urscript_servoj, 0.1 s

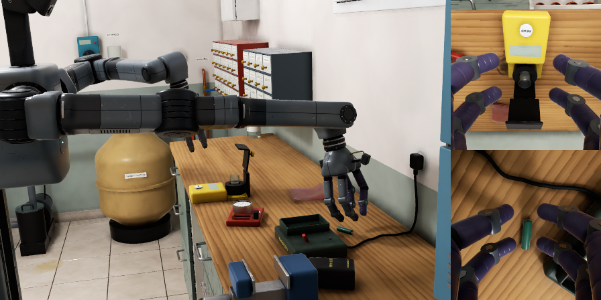R joints 88 6 -113 15 -81 75 -28, 876 -207 63, 16 -20 -97, -79 -61 0, 25, tips 22 -22 176, 22 22 176, -22 22 176, -22 -22 176. L joints 113 75 -106 140 87 -84 -28, 519 230 199, 22 -1 -97, 4 100 0, 59, tips 22 39 176, 22 -39 176, -22 -39 176, -22 40 176. Torso joints 650. Camera 322 -1485 578, 16 96 -23, 98 -18 -5
servoj([1.5418, 0.1130, -1.9683, 0.2632, -1.4210, 1.3094, -0.4826]) # right
rq_move(212) # right
set_thumb([0.022, -0.022, 0.176]) # right
set_index([0.022, 0.022, 0.176]) # right
set_middle([-0.022, 0.022, 0.176]) # right
set_ring([-0.022, -0.022, 0.176]) # right
servoj([1.9732, 1.3156, -1.8419, 2.4379, 1.5263, -1.4679, -0.4875]) # left
rq_move(155) # left
set_thumb([0.022, 0.039, 0.176]) # left
set_index([0.022, -0.039, 0.176]) # left
set_middle([-0.022, -0.039, 0.176]) # left
set_ring([-0.022, 0.040, 0.176]) # left
set_torso([0.650])

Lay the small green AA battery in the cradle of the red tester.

servoj([1.5315, 0.1048, -1.9752, 0.2542, -1.4288, 1.2994, -0.4609]) # right
rq_move(215) # right
set_thumb([0.022, -0.021, 0.176]) # right
set_index([0.022, 0.021, 0.176]) # right
set_middle([-0.022, 0.020, 0.176]) # right
set_ring([-0.022, -0.023, 0.176]) # right
rq_move(154) # left
set_thumb([0.022, 0.040, 0.176]) # left
set_index([0.022, -0.040, 0.176]) # left
set_middle([-0.022, -0.040, 0.176]) # left
set_ring([-0.022, 0.040, 0.177]) # left
